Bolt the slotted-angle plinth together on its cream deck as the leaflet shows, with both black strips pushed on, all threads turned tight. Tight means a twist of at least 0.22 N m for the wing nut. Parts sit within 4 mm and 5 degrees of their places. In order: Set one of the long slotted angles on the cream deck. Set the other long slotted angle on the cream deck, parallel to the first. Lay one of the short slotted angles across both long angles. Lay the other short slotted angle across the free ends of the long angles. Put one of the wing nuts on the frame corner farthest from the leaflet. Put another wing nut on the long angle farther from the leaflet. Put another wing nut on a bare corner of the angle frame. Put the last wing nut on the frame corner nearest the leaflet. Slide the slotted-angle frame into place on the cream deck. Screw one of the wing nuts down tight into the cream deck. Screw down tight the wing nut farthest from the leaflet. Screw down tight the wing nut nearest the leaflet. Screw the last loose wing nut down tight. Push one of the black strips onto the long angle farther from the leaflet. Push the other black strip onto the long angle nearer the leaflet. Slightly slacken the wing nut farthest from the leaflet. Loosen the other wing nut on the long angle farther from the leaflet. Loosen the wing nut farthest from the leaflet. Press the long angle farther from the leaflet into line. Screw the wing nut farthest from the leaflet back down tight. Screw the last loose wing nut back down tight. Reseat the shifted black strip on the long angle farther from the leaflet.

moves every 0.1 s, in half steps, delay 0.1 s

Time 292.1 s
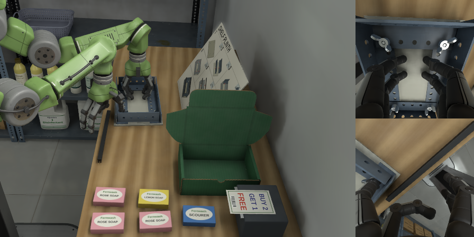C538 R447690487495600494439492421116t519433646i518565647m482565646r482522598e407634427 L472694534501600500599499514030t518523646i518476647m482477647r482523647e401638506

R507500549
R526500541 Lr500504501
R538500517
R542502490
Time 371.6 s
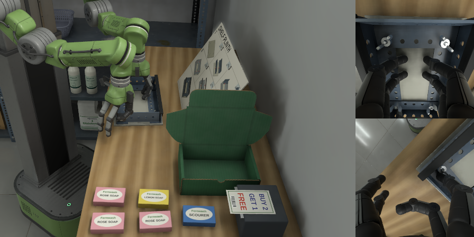C538 R462691485495600494561508579103t518435647i518554649m482477605r482435647e394641515 L472694534500600499599500512029t518523647i518478647m482477647r482524647e428643596

Rm500501495 Li500489503r500502501
Rm500501495
hold
hold
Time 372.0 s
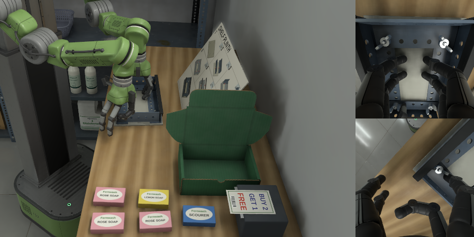C538 R463691486495600494561508579114t518435647i518565647m482478598r482435647e395641516 L472694534500600499599500512030t518523647i518477647m482476647r482523647e428642596

hold
R497500500
Lm500495502
Lt500501501
hold
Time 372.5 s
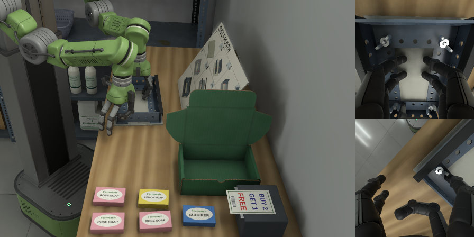C538 R462691486495600493561508579115t518435647i518566646m482478598r482435647e394641516 L472694534500600499599500512030t518523646i518477647m482476647r482523647e428642596

Lm500495501r500504501
hold
R502492501 Lm500496501
R502482504
R496476505500500500500
R488478506
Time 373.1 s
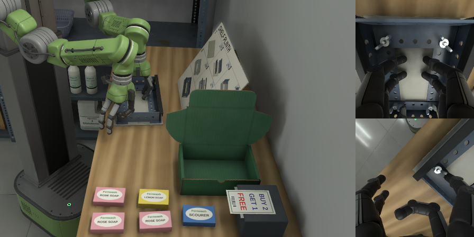C538 R462690487495600494562508578115t518435647i518566646m482478598r482435647e394640516 L472694534500600500599500512030t518523647i518477647m482476647r482523646e428642596

R476486504 Lm500497502
R465496505
R465502503
R470504499
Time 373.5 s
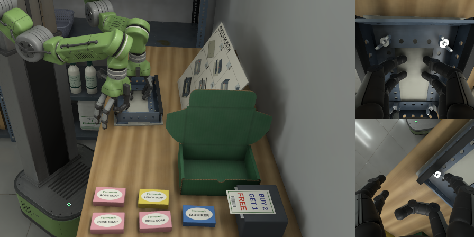C538 R457686488495600493562508578115t518435647i518566646m482478598r482435647e390640517 L472694534500600500599500512030t518523647i518477647m482476647r482523647e428642596

R480502497 Lt501502500
R487504497 Li500490503
R492502497 Lm500497501
R491502495 Lt500501500
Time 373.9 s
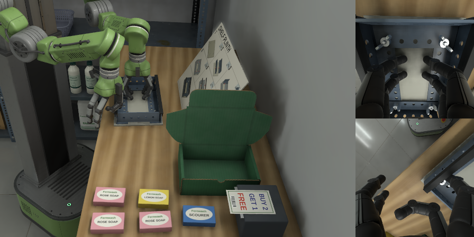C538 R452686488495600493562508578116t518435647i518567646m482478598r482435647e386641518 L472694534500600499599500512030t519524647i518477646m482477647r482524647e428642596

hold
hold
Li500494502m500499501r500502501
Lt500497499i500504499m500506499r500495499
Lt499493498i500510497m500511497r500490497
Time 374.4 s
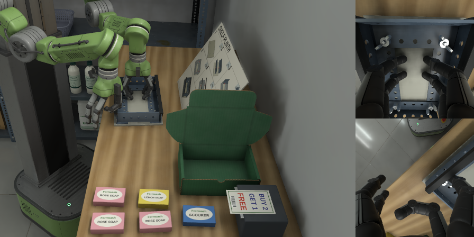C538 R452686488495600493562508578119t518435647i518570645m482478598r482435647e385641519 L472694534500600499599500512030t519523646i518477646m482476646r482523646e428642596

R496502499 Lt499492498i500512497m500512497r500488497
R492502497 Lt500493498i500511497m500510497r500490497
R491502495 Lt500495500i500505499m500504499r500496499
R490500497 Lt500498501i500499501m500499501r500501501
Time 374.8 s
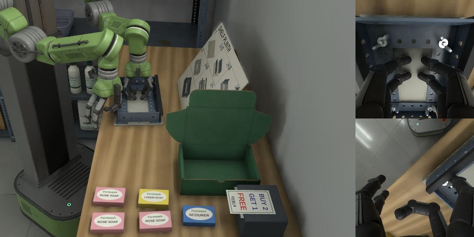C538 R451687488495600494562508578120t518435647i518572645m482478598r482435647e385641519 L473695534501600500599499512015t519518643i518487643m482487643r482513643e428643596

R490500497 Lt500501502i500495502m500495502r500505502
Lt500502503i500493503m500494503r500506503
Lt500503503i500493503m500493503r500507503
Li500493503m500493503r500507503
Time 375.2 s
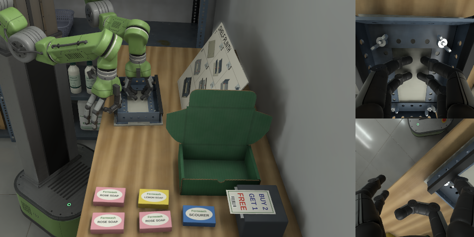C538 R451686487495600493563508577123t518435647i518574644m482478598r482435647e384641519 L473695534502600500599498512014t519518644i518487643m482487643r482513644e428643596

R497502500 L491522505t500503502i500493502m500493502r500507502
R509498505 L491506505i500493502m500493502r500507502
R521494509 L491486505i500493502
R519484508 L493454505t500502501
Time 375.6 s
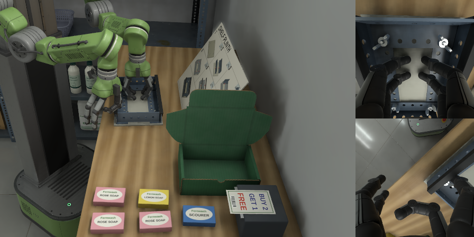C538 R451686487494600493563509577121t518435647i518572644m482478598r482435647e385641519 L472695534501600500599499512021t519520645i518483645m482483645r482517645e428643596

R509472505 L500426503t500502501i500496501m500496501r500504501
R500458503 L499428502
R498450503 L499446502r500502500
R499454502e504464498 L497470500e505490494
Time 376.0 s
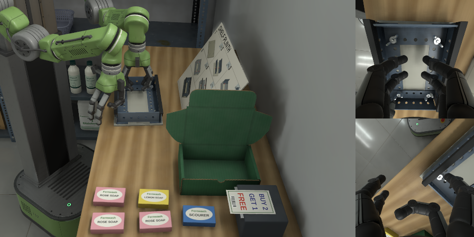C538 R454681488495600494562508578115t518435647i518566646m482478598r482435647e387638518 L472683534500600500599500512029t519523647i518478646m482478646r482522647e428638596

R500464500
R497482500 L500500500
R497494500
hold
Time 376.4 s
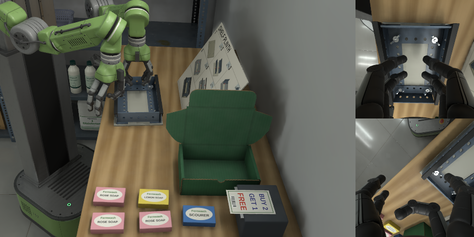C538 R454674488495600494562508578115t518435647i518566646m482478598r482435647e388633518 L472679534500600500599500512030t519523647i518477646m482477646r482523646e429637595

R499500502
Rt500502500i500497500m500507519r500501500 L495498503t500502500i500498500m500498500r500502500
R504500508500494500500t500508500i500491500m500545549r500507500 L486494512502510501500t500508500i500492500m500492500r500508500
R509498515501488498500t500512500i500487500r500511500 L471492520502524501500t500513500i500487500m500487500r500513500
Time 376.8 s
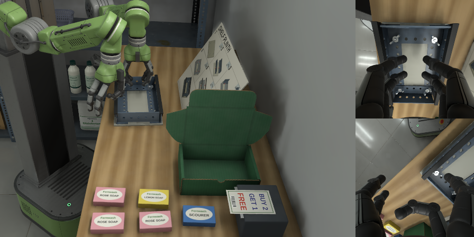C538 R454674488495600494562508578114t518435647i518565646m482479601r482435647e388633518 L472679534500600500599500512031t519523647i518477646m482477646r482523646e429637595

R512498517503486500500t500510500i500487500r500511500 L453488534502542504500t500516500i500483500m500483500r500517500
R512498517503486500500t500507500i500487500r500511499 L437482547502556507500t500517500i500482500m500482500r500518500
R515498522503482500500t500506500i500487500r500511500 L426476554504564508500t500517500i500482500m500482500r500519500
R519500528503476500500t500510500i500487500r500512500 L422478556504568508500t500518500i500482500m500482500r500518500
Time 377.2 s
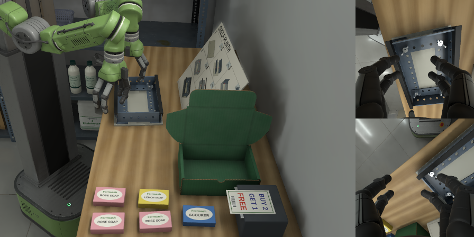C538 R457673491495600495554507584087t518447647i518550646m482522646r482447647e389632518 L463676541498600502599503485065t519541647i518460647m482460647r482540647e424634602

R523502532503474500500t500513500i500488500r500513500 L432490550501562508500t500518500i500481500m500481500r500518500
R526502531504472498500t500512500i500488500r500512500 L444508542501550508500t500514500i500486500m500486500r500514500
R527504534504470498500t500512500i500488500r500512500 L464524525501530506500t500508499e485496532
R527508534504470498500t500512500i500488500r500512500 L484532510500514503500
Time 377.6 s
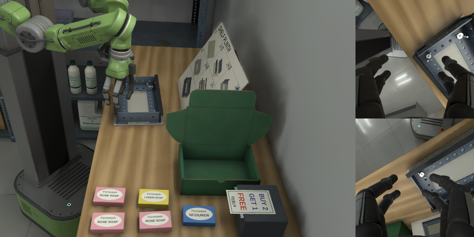C538 R462674497496600496537505593058t518461647i518535646m482523646r482462647e393632519 L449674551494600505583507444110t519563647i518438647m482438647r482562647e417630614

R528512535502468497500t500512500i500495500r500512500 L495524503502504501500
R525516536502466497500t500505500i500495500r500505500 Lt500499500
R523518536504468498500t500505500r500505500 Lt500499500
R521520535504470498500t500504499i500493499m500493499r500506499
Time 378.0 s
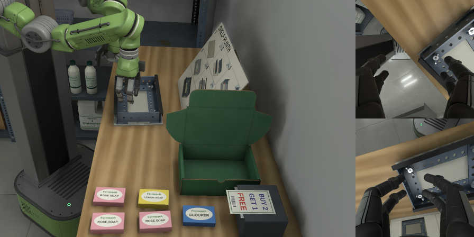C538 R468676505498600498515503599035t518474647i518526646m482523646r482475647e396632520 L447679553493600506579509439115t519566646i518435647m482435647r482565647e416630616

R518526529502474497500t500502500i500499500m500500501r500502500
R515532522502480497500t500501500m500501500
R512536517502484497500
R510536516502486497500
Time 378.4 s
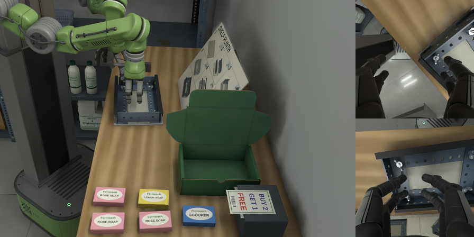C538 R472682511499600499496500600029t518477646i518522646m482521647r482478646e398634522 L447679553493600506579509439114t519565647i518435647m482435647r482565647e416630616

R506532512501490498500
R502526507
R498522503
R497522500
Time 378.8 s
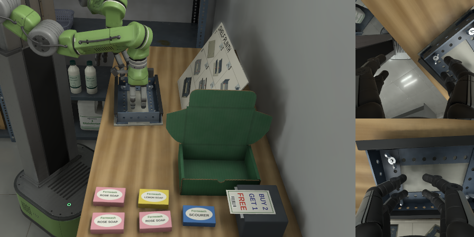C538 R474689513500600500488500599029t518477647i518523646m482523646r482477647e399636522 L447679553493600506579509439114t519565647i518435647m482435647r482565647e416630616

R497518500
R497516500
R500512500
R500510500
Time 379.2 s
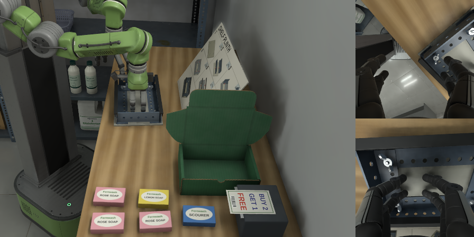C538 R474693513500600500488500599030t518477647i518523646m482523646r482477647e398638522 L447679553493600506579509439114t519565647i518435647m482435647r482565647e416630616

R497508500
R496510502500498500500
R496514502
R497518500
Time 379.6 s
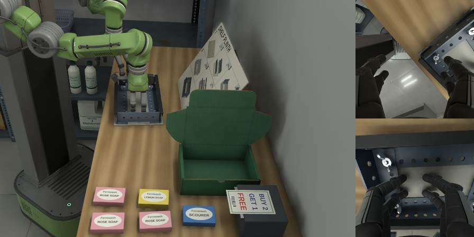C538 R475694513500600500488500599029t518477646i518523646m482523646r482477646e398638522 L447679553493600506579509439114t519565647i518435647m482435647r482565647e416630616

R497522500i500500501
R496526499m500501501
Rr500499501
Rt500499501
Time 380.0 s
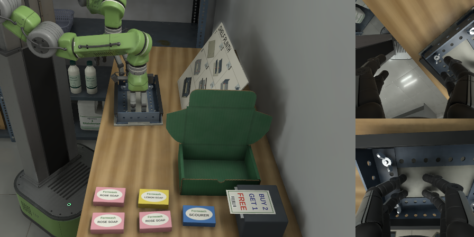C538 R475695513501600500488500599029t519477646i518523646m482523646r482477646e399638522 L446679553493600506579509439114t519565647i518435647m482435647r482565647e416630616

hold
Ri500500502
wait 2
Rm500502501r500499501 L505500497
L507502495
hold
Rt499499501i500501502
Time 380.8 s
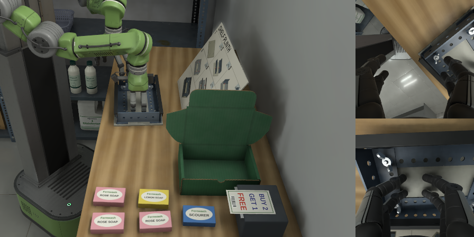C538 R475694513501600500488500599029t519477646i518523646m482522646r482477646e399638522 L446679553493600506579509439114t519565647i518435647m482435647r482565647e416631616

Rm500502502 L504500498
hold
R496528499 Lr500494500
R496528499m500503501r500499501 Lr500483503
Lr500483503
Ri500502502m500504501 Lr500483502
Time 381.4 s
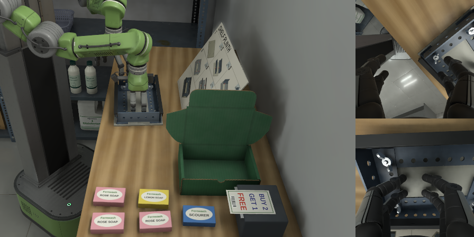C538 R475694513501600500488500599029t518477647i518522647m482522647r482477647e399638522 L447679553493600506579509439114t519565647i518435647m482435647r482556649e416631616

Lr500483500
Lr500483500
Rm500504501 Lr500483499
Rr500498501 Lr500483498
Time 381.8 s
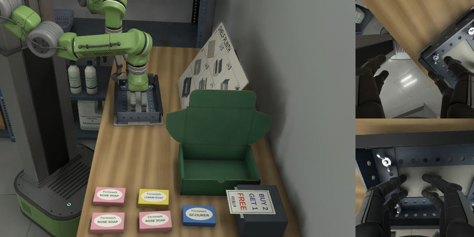C538 R475694513501600500488500599029t518477647i518522647m482522647r482477647e399638522 L447679553493600506579509439114t519565647i518435647m482435647r482535650e416631616

Ri500503501m500505501 Lr500484497
Rt500499500 Lr500484496
Lr500484495
Ri500503502 Lr500485494
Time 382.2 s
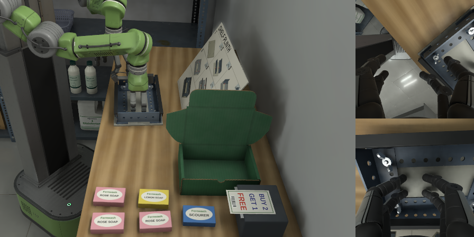C538 R475694513501600500488500599029t518477646i518523646m482523646r482477646e399638522 L447679553493600506579509439114t519565647i518435647m482435647r482516646e416631616

Rt500499501 Lr500485493
L504504498r500486493
L504516495r500486492
L505530494r500487491
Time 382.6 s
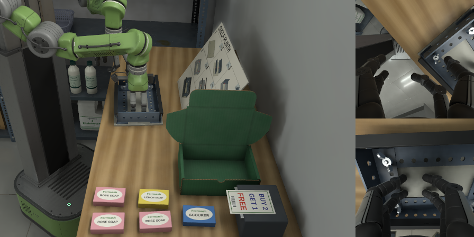C538 R475694513501600500488500599029t518477646i518523646m482523646r482477646e399638522 L447679553493600506579509439114t519565646i518435647m482435647r482498638e416631615

L505542494r500488490
L504546495497500500500r500488490
Rm500505502 L502540497r500491491
Rr500497502 L501530498r500494492
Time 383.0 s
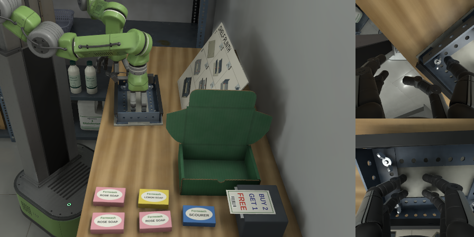C538 R475694513501600500488500599029t518478647i518523646m482523646r482478646e399638522 L447688552493600505579509439114t519565646i518435647m482435647r482483627e416635615

L496518505500500500500r500497494
Rt500498501 L493510509r500498494
L491506511r500499495
L490506510r500499495
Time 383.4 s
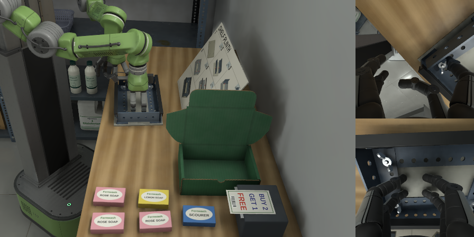C538 R475694513501600500488500599029t518478647i518523646m482523647r482478647e399638522 L446691553494600505579508439117t519568646i518435647m482435647r482478618e415636617

L488506511r500499495
Rr500496502 L487506513r500499495
Rt501497501r500496501 L487506513r500499495
Ri500503502 L486506512r500500495
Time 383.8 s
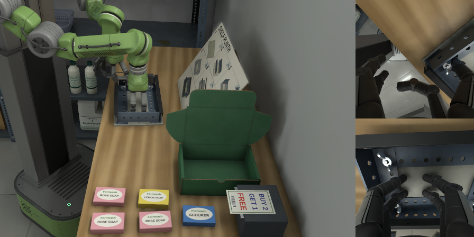C538 R475694513501600500488500599029t518478647i518523646m482523647r482478647e399638522 L444692554494600504579507439125t519576643i518435647m482435647r482477613e414636620

Rt500497501r500495501 L487504510r500500495
L491504508r500500495
Lr500500495
Lr500500495
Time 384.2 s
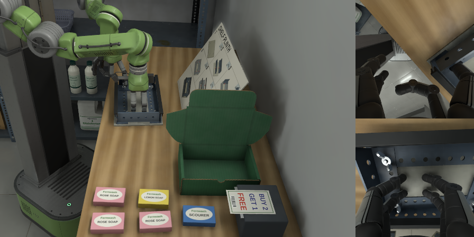C538 R475694513501600500488500599029t519477647i518522646m482524647r482476647e399638522 L442692556494600505579508439118t519569645i518435647m482435647r482477606e413636622

Rm500504501r500497501 Lr500501495
Lr500501495
Ri500505502 Lr500501496
Rt499498500m500503501r500497501 L501500498
Rt499498500 L507498495
